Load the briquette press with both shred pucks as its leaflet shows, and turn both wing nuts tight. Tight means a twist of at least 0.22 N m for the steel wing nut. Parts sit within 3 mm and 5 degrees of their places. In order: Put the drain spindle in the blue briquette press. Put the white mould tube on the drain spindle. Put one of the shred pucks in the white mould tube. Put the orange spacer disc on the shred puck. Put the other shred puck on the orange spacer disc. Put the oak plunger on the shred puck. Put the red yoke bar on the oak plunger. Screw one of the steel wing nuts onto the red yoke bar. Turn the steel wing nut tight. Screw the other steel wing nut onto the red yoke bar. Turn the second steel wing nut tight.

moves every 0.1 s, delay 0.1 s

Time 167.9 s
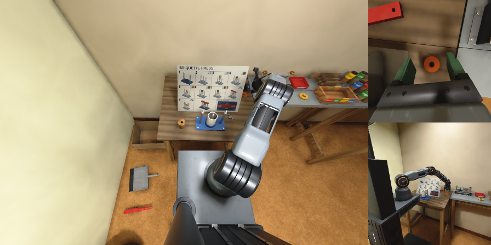C562 R614680417487585552597501524070e582595329 E500562

hold
hold
hold
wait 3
R499510499
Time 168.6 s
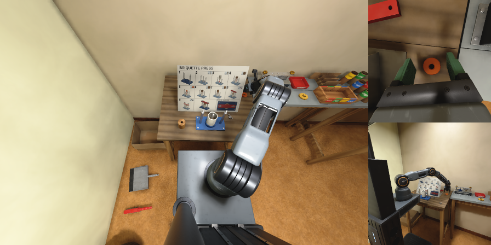C562 R614683417487584552597500524070e582597329 E500562

R499519497500500499500
R500519497
R500513499
R500507500
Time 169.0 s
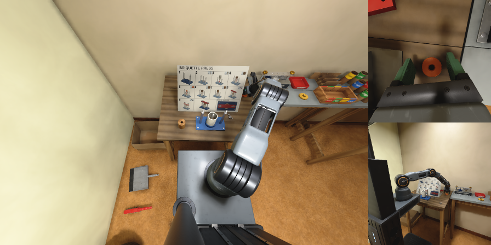C562 R614689416488584552597500524070e582601330 E500562

hold
hold
R500500500500500500470
hold
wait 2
